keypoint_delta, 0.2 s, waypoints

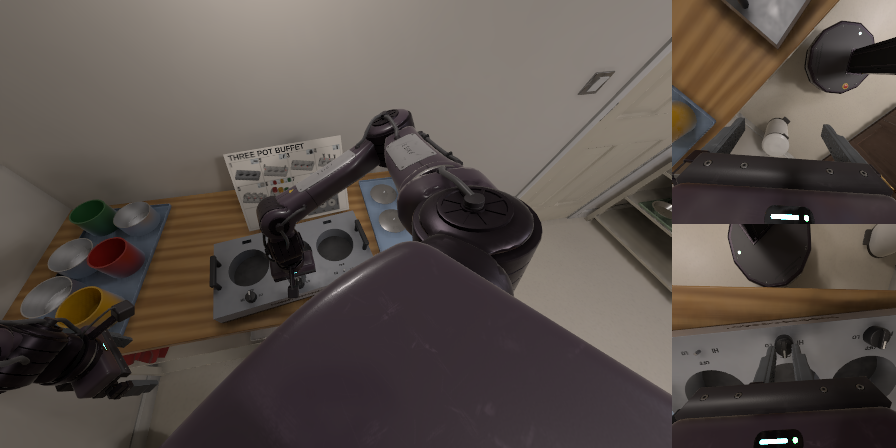R -112 648 246, 0 100 0, -96 -1 -28, 22. L -414 547 28, 1 100 0, 76 0 -64, 110. Base. Head -49 55. Camera 762, 0 82 57, 100 0 0

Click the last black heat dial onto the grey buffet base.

R511478513499499500499499500 L501500500 B500500500
